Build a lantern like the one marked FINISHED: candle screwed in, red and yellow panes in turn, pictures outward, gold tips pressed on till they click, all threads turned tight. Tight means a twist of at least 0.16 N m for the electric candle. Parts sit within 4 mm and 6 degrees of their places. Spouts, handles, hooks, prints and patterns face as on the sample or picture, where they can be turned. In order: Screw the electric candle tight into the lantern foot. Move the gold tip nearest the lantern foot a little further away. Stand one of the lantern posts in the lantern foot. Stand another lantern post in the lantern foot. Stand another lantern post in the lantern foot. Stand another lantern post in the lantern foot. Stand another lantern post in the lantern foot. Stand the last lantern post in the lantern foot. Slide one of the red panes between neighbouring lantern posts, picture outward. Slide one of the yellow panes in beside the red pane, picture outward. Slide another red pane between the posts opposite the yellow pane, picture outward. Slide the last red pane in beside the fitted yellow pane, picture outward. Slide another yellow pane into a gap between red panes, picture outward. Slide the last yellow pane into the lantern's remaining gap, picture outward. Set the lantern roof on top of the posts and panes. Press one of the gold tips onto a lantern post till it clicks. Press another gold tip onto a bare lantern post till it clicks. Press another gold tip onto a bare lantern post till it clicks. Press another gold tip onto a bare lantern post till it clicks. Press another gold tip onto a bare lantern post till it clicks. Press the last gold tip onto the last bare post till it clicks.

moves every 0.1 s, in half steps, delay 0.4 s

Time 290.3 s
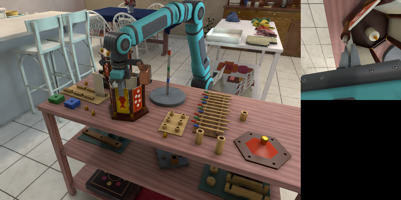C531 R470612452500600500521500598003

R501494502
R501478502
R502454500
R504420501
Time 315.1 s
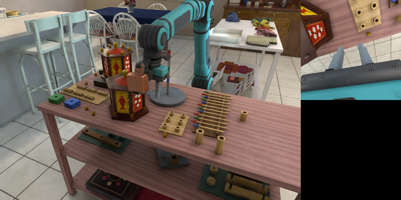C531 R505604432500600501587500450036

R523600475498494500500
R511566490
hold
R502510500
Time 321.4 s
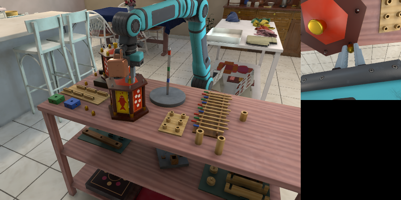C531 R480595450500600500595500469016

R504526501
R504520501
hold
hold
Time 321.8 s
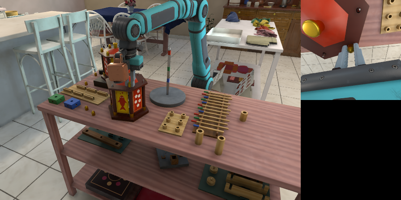C531 R479599450500600500595500469016

hold
R502504500
R502498500500500500516
hold
R502496500
hold
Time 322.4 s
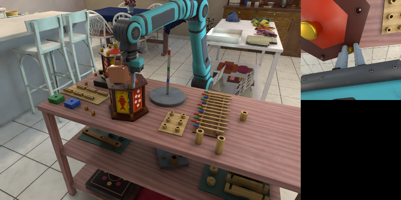C531 R480601450500600500595500469016

R502490500
R502476500
R501456502
R504430507500498500500
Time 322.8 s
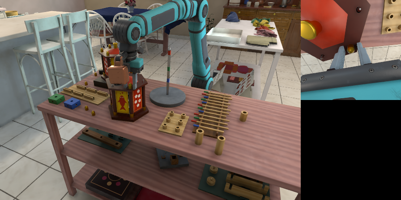C531 R480601450500600500595500469032

R506414518500496500504
R510418544500488500500
R513434573500480500500
R518462603500470500500
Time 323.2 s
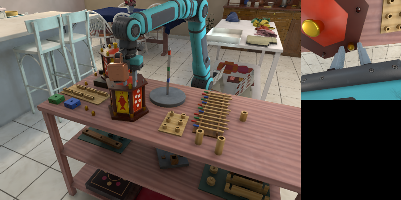C531 R479597450500600500595500469032

R522484623500464500500
R524504631500462500500
R525514636500462500500
R524528631500462500500
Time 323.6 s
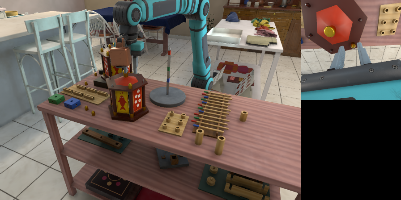C531 R481585457500600500597500476033

R524538629502462500500
R523552625502464500500
R522558623502464500500
R520564620500466500500
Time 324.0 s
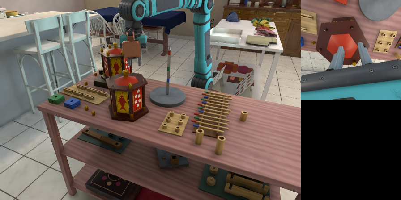C531 R484586479500600499600500498036

R521566618500466500500
R521566618500466500500
R523566619500466500500
R523564619502466500500
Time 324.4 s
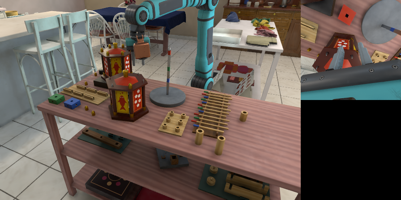C531 R487595499500600500598500519036

R523566619502466500500
R521566618502466500500
R519568616500468500500
R518576605500470500500
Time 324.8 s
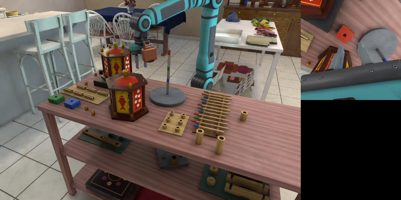C531 R490606519500600499593500538036

R516582588500474500500
R511584558
R507576531
R503550511
